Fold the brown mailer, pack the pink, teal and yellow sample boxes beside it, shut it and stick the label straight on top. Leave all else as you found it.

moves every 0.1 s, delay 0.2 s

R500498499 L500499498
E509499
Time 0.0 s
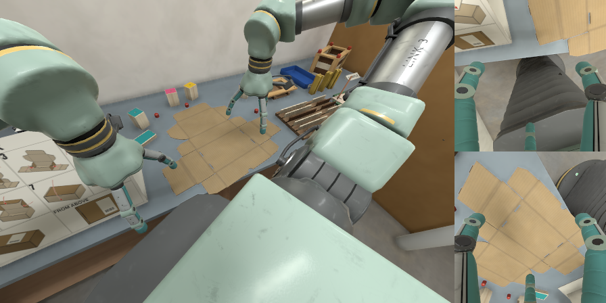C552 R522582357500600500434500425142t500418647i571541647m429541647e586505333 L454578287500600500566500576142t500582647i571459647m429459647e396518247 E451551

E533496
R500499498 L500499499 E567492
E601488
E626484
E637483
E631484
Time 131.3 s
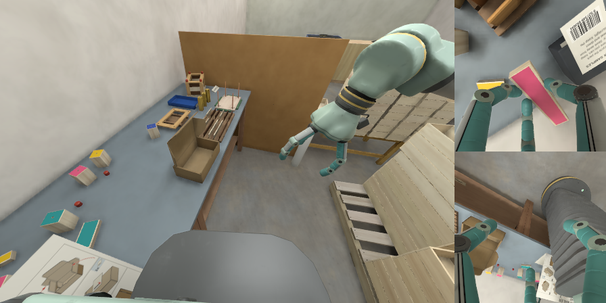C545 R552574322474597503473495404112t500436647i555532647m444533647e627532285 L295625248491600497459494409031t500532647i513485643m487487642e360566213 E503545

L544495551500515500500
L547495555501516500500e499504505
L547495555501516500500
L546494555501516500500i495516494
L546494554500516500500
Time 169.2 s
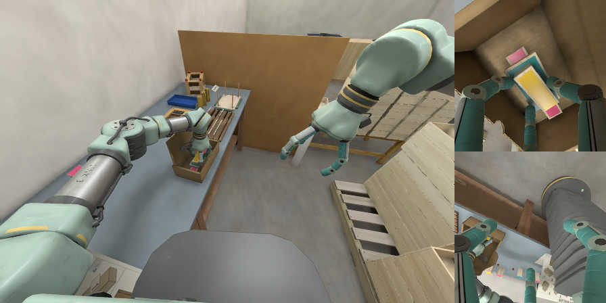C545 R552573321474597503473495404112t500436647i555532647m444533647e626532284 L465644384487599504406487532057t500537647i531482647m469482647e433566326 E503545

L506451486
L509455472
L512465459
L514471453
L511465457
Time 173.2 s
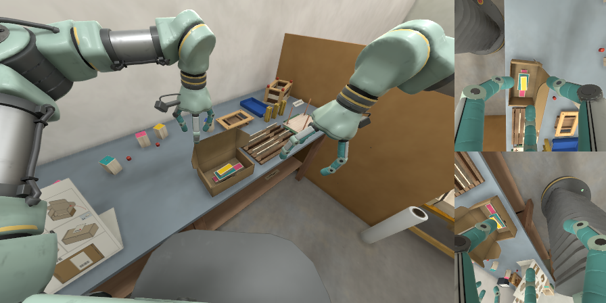C545 R552574322474597503473495404112t500436647i555532647m444533647e624532279 L475574347487599504406487532057t500537647i531482647m469482647e417518318 E503545

B533452575
B530455570
B528459564
B524463558
B521468550
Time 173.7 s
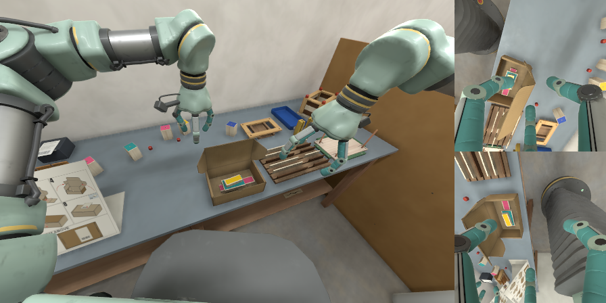C545 R552574321474597502473495404112t500436647i555532647m444533647e625532284 L475574346487599504406487532057t500537647i531482647m469482647e417518316 E503545

B517472542
B514478533
B510484525
B506490516
hold
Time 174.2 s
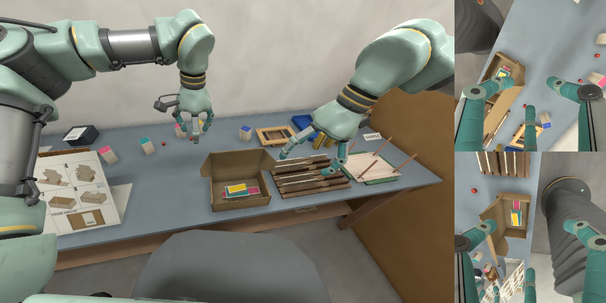C545 R552574321474597502473495404112t500436647i555532647m444533647e625532284 L475573346487599504406487532057t500537647i531482647m469482647e417518316 E503545

hold
hold
R508506515503492505500t500508500i493496500m506496500 L490505496504515494500t500507500i507497500m493496500 B500500501
R519515532505485511500t500511500i490494500m509494500 L482512496508530487500
R527522545506479515500t500510500i490494500m509494500 L474517495512542482500i506497500
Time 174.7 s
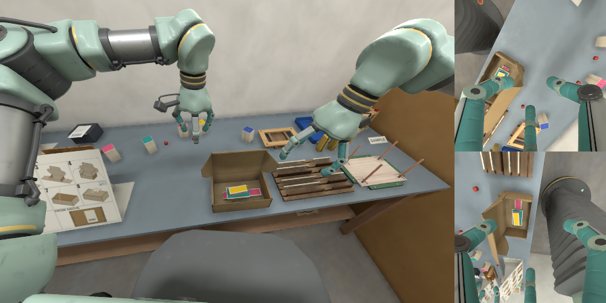C545 R553574324471596503478496403105t500440647i552530647m447531647e626532284 L474574346491599507409489539063t500540647i534480647m466481647e417519317 E503545

R527523547507478516500t500506500i490494500m510494500 L471518494513544480500
R527522547508477516500t500504500i491495500m510494500 L470517492513545480500
R527522546509477516500t500504500i496497500m504498500 L470517492513545480500
R528522546509477516500t500506500i497498500m504498500 L470517493513545481500
R523522544509478515500t500504500m503499500 L471518494513545481500
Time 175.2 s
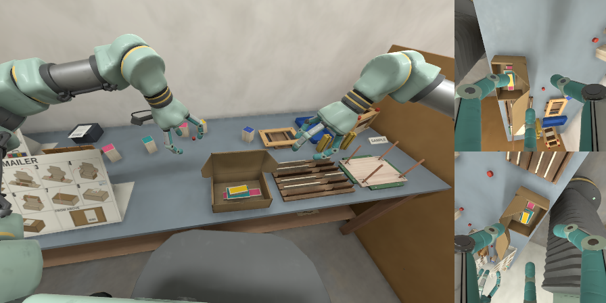C545 R565584344449586498510504401080t500450647i540523647m459523647e629544283 L464582344529594519450498587071t500544647i538478647m462478647e387536304 E503545

R500518533506485510500t500505500 L472518495513544481500
R472512520504492505500t500504499i494496499m506497499 L476517497512542481500
R450507510t500502500i499499500m501499500 L498514502509531486500
R441505505t500501500 L524510509
R441505505 L547507514
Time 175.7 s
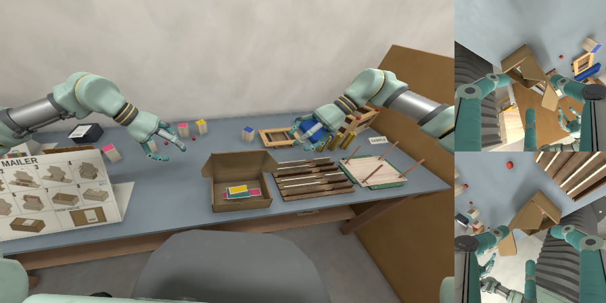C545 R558591355440580494526513404070t500456646i536521646m463521647e623550293 L457589343559580507504488599071t500544647i538478647m462478647e372551289 E503545

R444506505i501501500 L557506517501501500500e536502542
R460505503 L560506517e540501542
L556506516e541499538
L540503510e530501527
R499498498 L522501504
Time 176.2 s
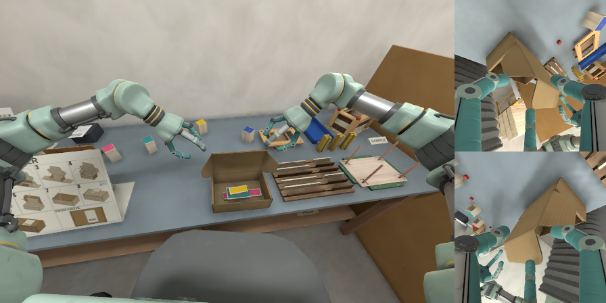C545 R540593357440580494526513404071t500456647i538522647m463522647e614552301 L480593350560580506507488599071t500544647i538478647m462478647e386553304 E503545

hold
hold
hold
hold
hold
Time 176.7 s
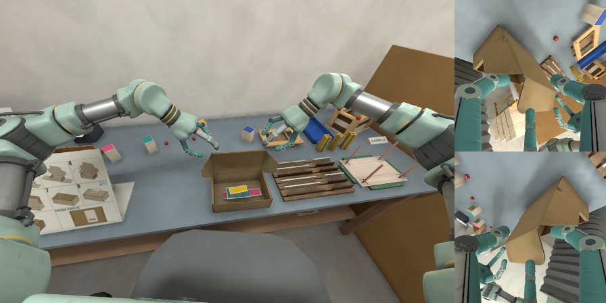C545 R540593357440580495526513404071t500456647i538522647m463522647e614552301 L483593351560580506507487599071t500544647i538478647m462478647e390553308 E503545

hold
L501498499
hold
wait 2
R500505495506494501500 L501505496506506500500
R501511491511488502500 L503511492512513500500
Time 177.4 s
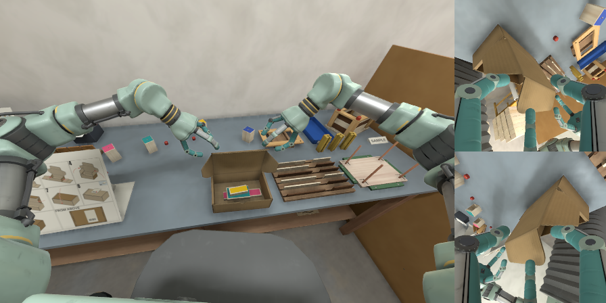C545 R540593357440580495526513404071t500456647i538522647m463522647e614552301 L483593351560580506507487599071t500544647i538478647m462478647e390553308 E503545

R501516488515482503500 L504516489516518501500
R501517488514481503500 L504517489514519501500
R498517491504483501500 L504516492504517501500
R497516495492485497500 L504516496491515501500
R495515498482487494500m500501500 L505514500482513502500
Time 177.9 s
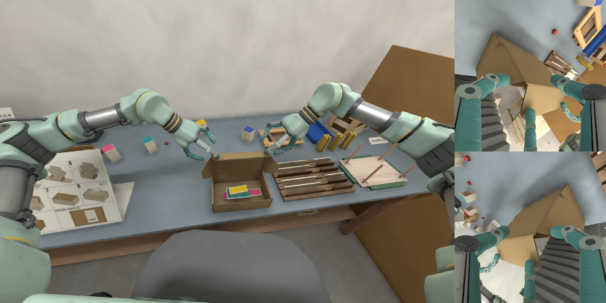C545 R540600353439579492547528416072t500456647i538522647m461521647e616557299 L485600348561579504530473591072t500544647i538478647m462478647e389556308 E503545

R494513501479488493500 L505514501478512503500
R494512500478489492500m501502499 L505513501477511503500
R494512499478490493500m502501499 L506512500477511502500
R494512497478493497500 L506513498478507498500
R495514496479498503500 L506514496480502493500m501500500
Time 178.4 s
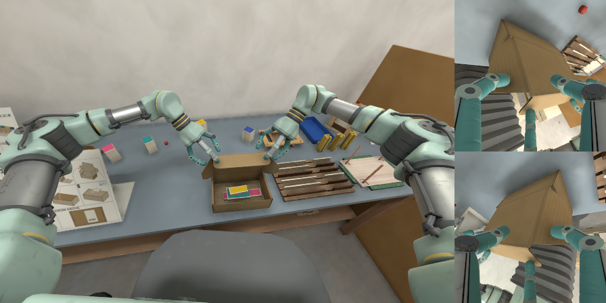C545 R538606352451576457563496422072t500456647i538522647m461523646e598554311 L487606347556576468547504588072t500544647i538478647m461478647e402558316 E503545

R495515494480503508500m502500500 L505515495481497488500m502500499
R496515492481507512500 L505516494483494484500
R495514491484508516500m502498501 L506515494487492481500
R495514489488508518500 L506513492492491480500m501502500
R496513485499506516500m501496501 L506512488503493484500m501503500
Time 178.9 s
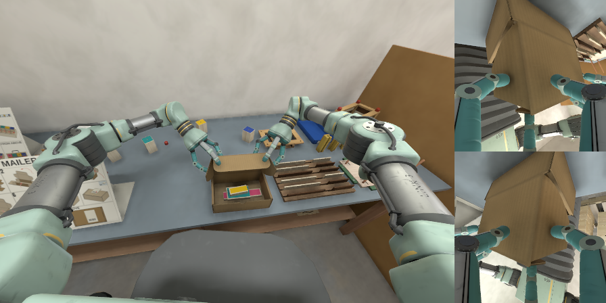C545 R536612350439553441560483422073t500456647i538522647m462525646e585563316 L490612345571553454545517588073t500544647i538478647m462475646e406570317 E503545

R498512480510504512500m502495500 L505512483512496490500m501504500
R500511477520502507500 L505510479521498497500
R501509476524501504500m503495500 L504510478524499501500m502505501
R501510478526501502500i500499500 L504510478526499503500i499501500
R501511480526501501500m503496500 L502512480526499504500
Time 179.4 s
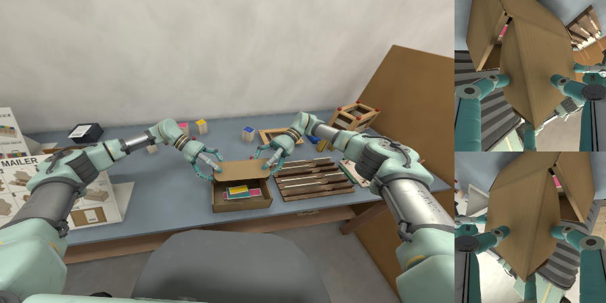C545 R536617343430553453559507419073t500456647i538522647m461522647e601571308 L491617339578554468542493590073t500544647i539478647m461478647e396578309 E503545

R501513481526501500500 L502513481526499505500m503503500
R502514482526501500500 L501514483525499505500
R507513484525502502500e532506468 L496514484524498503500
R513512487523503506500m503498499e531508465 L490512485523498499500
R516511490518503512500 L486512486521498492500
